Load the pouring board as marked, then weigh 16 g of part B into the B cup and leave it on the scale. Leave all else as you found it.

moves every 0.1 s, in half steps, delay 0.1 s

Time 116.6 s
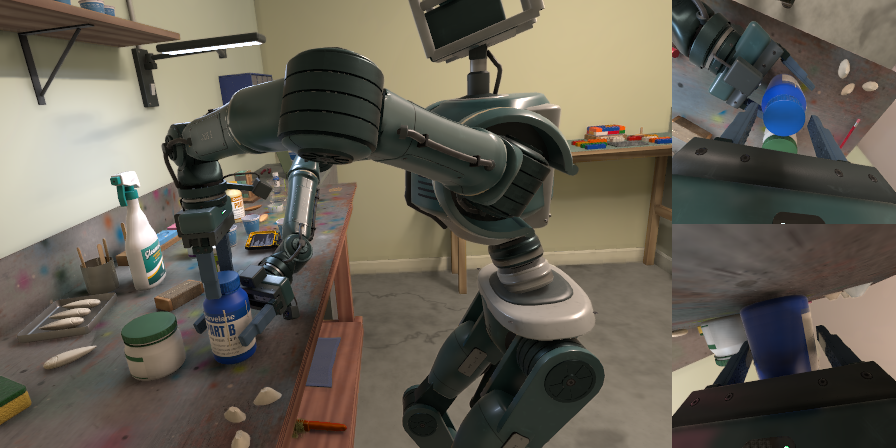C518 R444591395452526416587501451086e483536503 L447573401500600500500500400070e497507346

R518484529 L500458500
R526476548 L502440501
R533472556 L502434501
R535470560 L500442500
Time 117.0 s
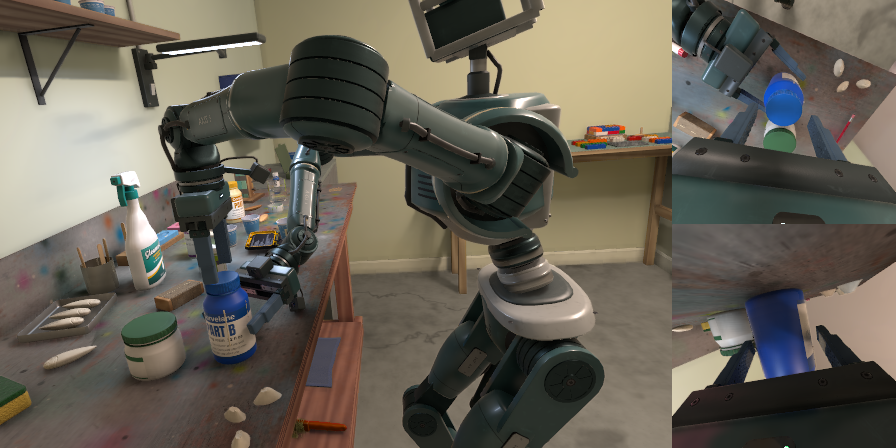C518 R448588401452526416587501451086e484531509 L447565401500600500500500400070e498504347

R533472556 L500458500
R526478545 L500478500
R517484531
R509494515 L500500500
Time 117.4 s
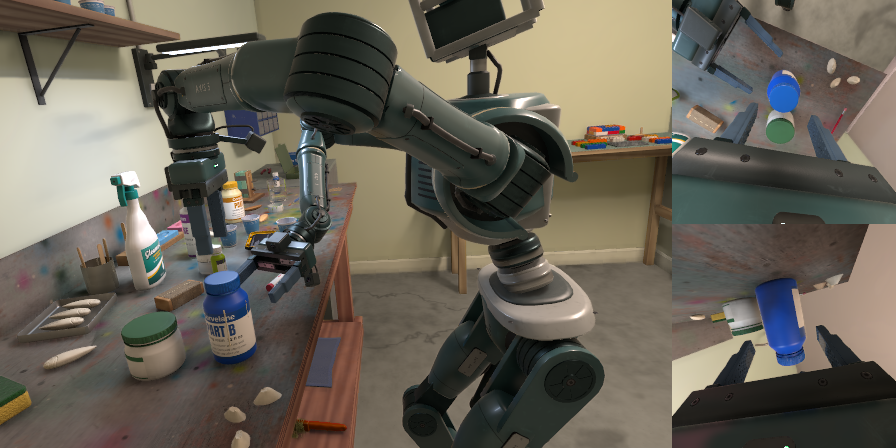C518 R455582413452526416587501450086e486524521 L447555401500600500500500400070e500501348

R502498504
hold
hold
hold
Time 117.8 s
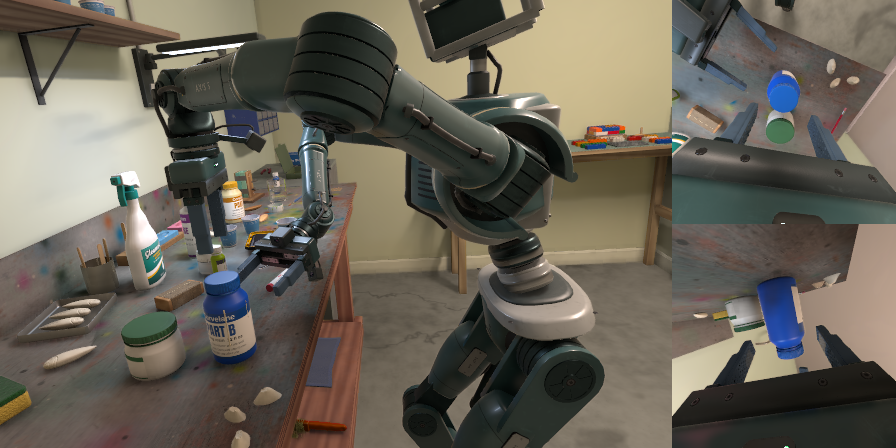C518 R456581415452526416587501451086e486523523 L447555401500600500500500400070e500501348

hold
hold
hold
hold
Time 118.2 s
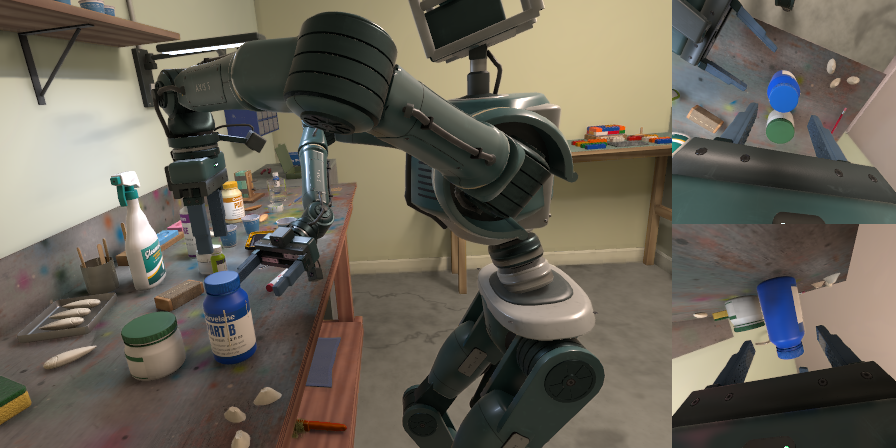C518 R456581415452526416587501451086e486523523 L447555401500600500500500400070e500501348

hold
hold
hold
hold
